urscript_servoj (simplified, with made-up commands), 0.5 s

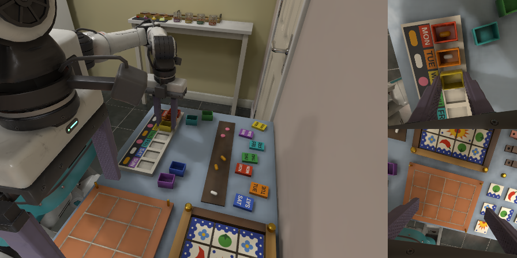R joints 122 52 -83 119 -55 108 -107, 318 -209 224, 0 0 -100, 0 -100 0, 128. L joints 81 67 -73 137 -85 98 -26, 305 245 39, -2 -1 -100, 99 -11 -1, 42. Torso joints 245. Base. Camera 474 -357 504, -9 78 -62, 99 14 3
right: servoj([2.1337, 0.9154, -1.4445, 2.0796, -0.9681, 1.8768, -1.8592])
right: rq_move(0)
left: servoj([1.4127, 1.1747, -1.2799, 2.3913, -1.4873, 1.7070, -0.4616])
left: rq_move(172)
set_torso([0.245])
set_base([0.000, 0.000, 0.0000])

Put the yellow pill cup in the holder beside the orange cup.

left: servoj([1.4085, 1.1683, -1.2868, 2.4089, -1.5113, 1.7087, -0.4421])
left: rq_move(146)
set_base([0.000, 0.000, 0.0002])
